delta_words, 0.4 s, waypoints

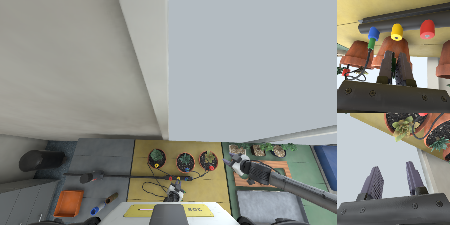R 357 721 -13, -27 91 32, -76 0 -64, 44. L 65 904 -175, 31 82 47, -87 4 49, 12. Base. Head 0 69. Camera 1022, 0 93 36, 100 0 0

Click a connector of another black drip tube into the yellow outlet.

R right 0 L down 17 tipaway 3 cw 3 tipleft 1 close 12 B500500500
